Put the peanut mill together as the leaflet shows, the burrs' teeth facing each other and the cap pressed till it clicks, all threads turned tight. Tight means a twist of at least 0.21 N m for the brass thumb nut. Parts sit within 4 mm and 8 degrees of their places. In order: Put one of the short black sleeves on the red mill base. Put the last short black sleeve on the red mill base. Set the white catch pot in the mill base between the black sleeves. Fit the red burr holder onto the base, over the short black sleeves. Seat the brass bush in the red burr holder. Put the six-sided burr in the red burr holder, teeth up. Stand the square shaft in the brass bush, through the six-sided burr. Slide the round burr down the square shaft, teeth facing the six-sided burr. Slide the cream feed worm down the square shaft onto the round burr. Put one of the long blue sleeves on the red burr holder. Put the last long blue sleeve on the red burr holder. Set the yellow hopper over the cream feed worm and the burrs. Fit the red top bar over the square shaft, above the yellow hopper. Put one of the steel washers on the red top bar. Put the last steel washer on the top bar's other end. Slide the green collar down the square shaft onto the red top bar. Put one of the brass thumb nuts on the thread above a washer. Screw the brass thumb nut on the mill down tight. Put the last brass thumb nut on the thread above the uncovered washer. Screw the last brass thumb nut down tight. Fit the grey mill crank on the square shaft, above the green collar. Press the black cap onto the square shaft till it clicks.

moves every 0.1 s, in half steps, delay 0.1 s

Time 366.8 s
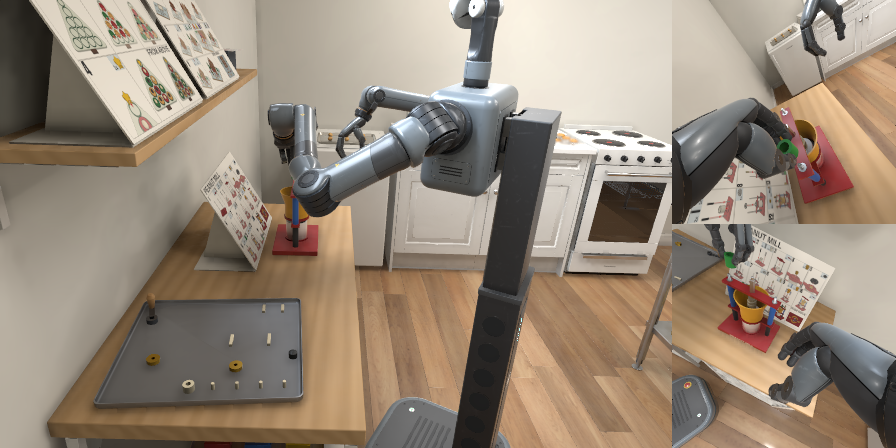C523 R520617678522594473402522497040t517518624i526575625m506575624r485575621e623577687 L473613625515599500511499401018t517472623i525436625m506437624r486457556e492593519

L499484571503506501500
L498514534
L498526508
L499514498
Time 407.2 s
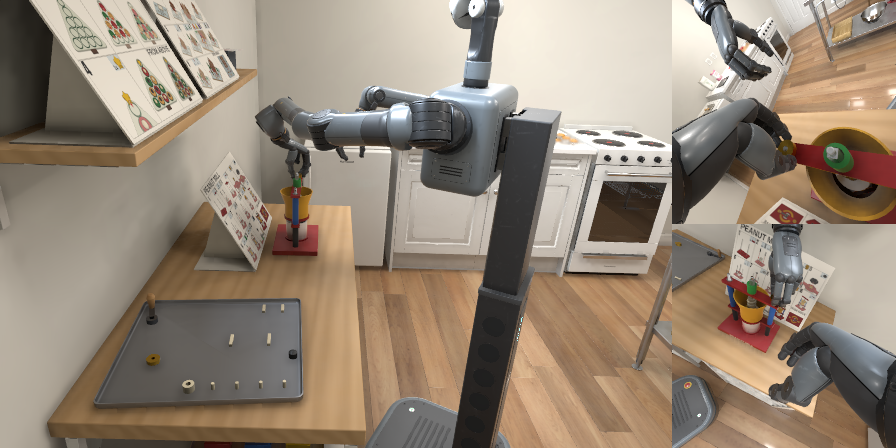C523 R521617679522594473402522497040t517518624i526575625m506575624r485575621e622577687 L473629653500600500426500433021t516474623i525435624m506436624r486457556e498570565

L499500498500442500500i500498500m500498500e459516417
L499500498500428500500t501501500i500498500m500498500
L502500499500420500500i500498500m500498500
L503502501500416500500t501501500e483510438
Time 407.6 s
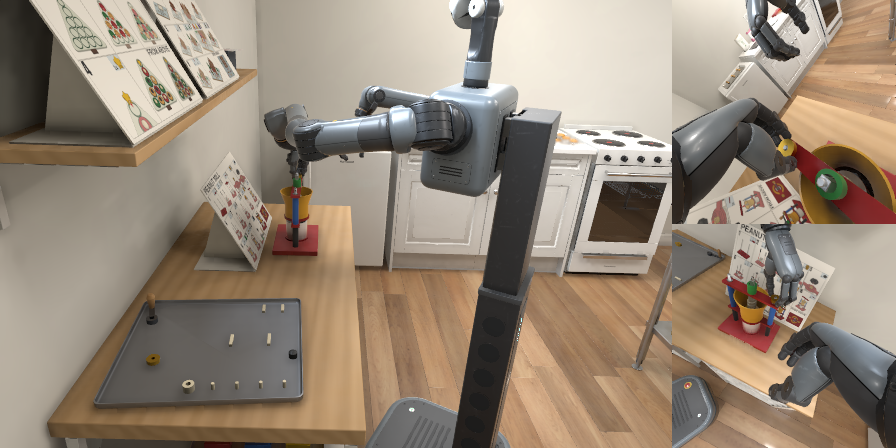C523 R520617678522594473402522497040t517518624i526575625m506575624r485575621e623577687 L472628653500600499464499407026t516476624i525433625m506434624r487458556e490573549

L501500502503414501500m500499500
L500500500503412501500
L498500501501410502500i500499500r500500501
L497502502500406500500m500499500r500501505
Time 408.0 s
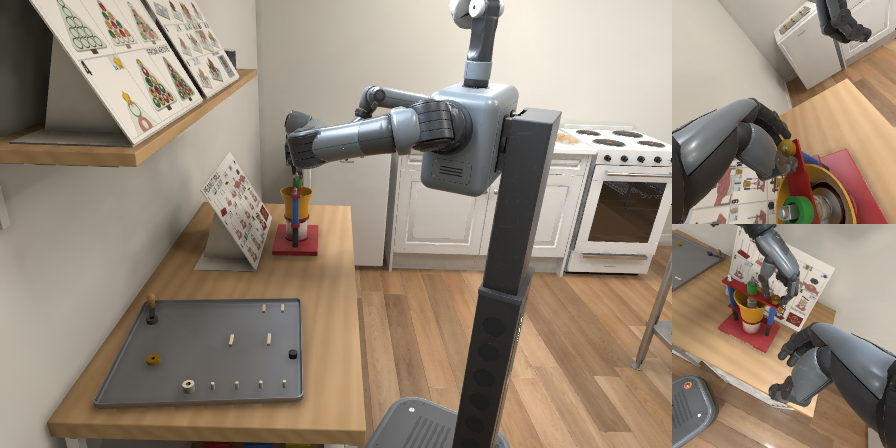C523 R521617678522594473402522497040t517518624i526575625m506575624r485575621e623577687 L473628653500600500529500404027t517476623i525432625m506432624r487458556e487576540

L497500502501402502500r500502506
L498500501499400503500m500499500r500502506
L498500501498400501500m500499500r500501505
L497498499498406501500r500500504
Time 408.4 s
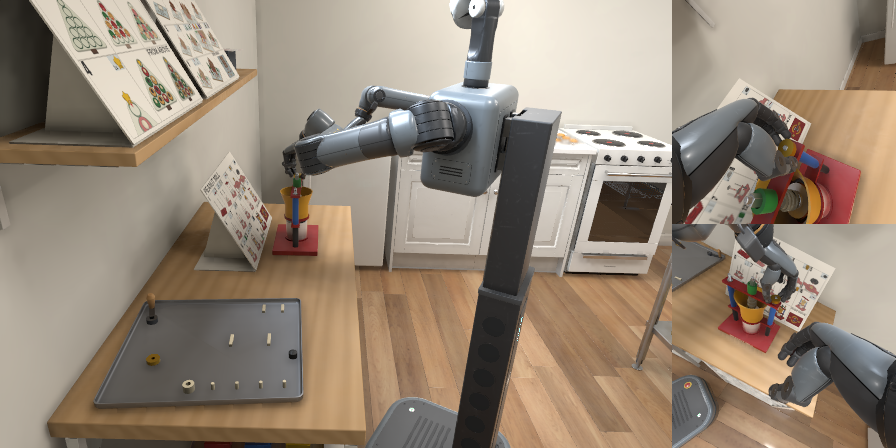C523 R521617678522594473402522497040t517518624i526575625m506575624r485575621e622577687 L472629653501600500586500449028t517476623i526431625m506431624r487460563e491582546

L497498499499422503500
L499500498497444502500
L499500498497472502500r500500501
L499500498498492501500
